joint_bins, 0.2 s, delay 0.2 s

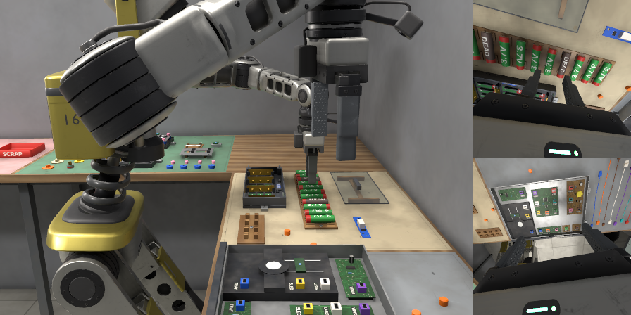R joints 141 81 -111 109 -72 115 -150, 330 -399 315, 0 0 -100, 0 -100 0, 110. L joints 84 40 -94 103 84 -84 56, 436 153 81, -1 0 -100, -12 -99 0, 44. Torso joints 375. Base. Camera 177 -937 449, 6 96 -27, 100 -7 -3

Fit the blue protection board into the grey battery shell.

128 128 128 128 128 128 128 255 127 97 131 94 129 126 124 102 128 128 128 128
